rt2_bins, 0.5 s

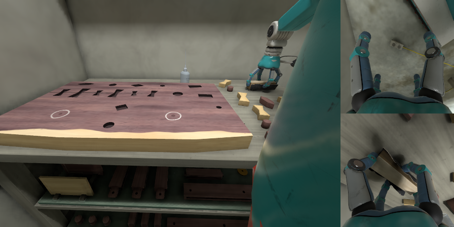R 181 -838 830, 0 -2 -100, 81 59 -2, 106, tips 0 -56 122, 22 0 122, 0 63 123, -23 0 123. L 44 375 378, 0 0 -100, 0 -100 0, 126, tips 0 73 123, 73 0 123, 0 -73 123, -73 0 123. Base. Head -52 30. Camera 132 -72 1039, 53 -68 -50, -79 -61 0

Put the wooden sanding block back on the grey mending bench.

0 128 128 123 128 128 128 70 128 128 128 128 128 128 128 128 128 128 128 128 128 128 128 128 128 128 0 128 128 128 128 128 128 128 128 128 128 128 128 128 128 128 128 128
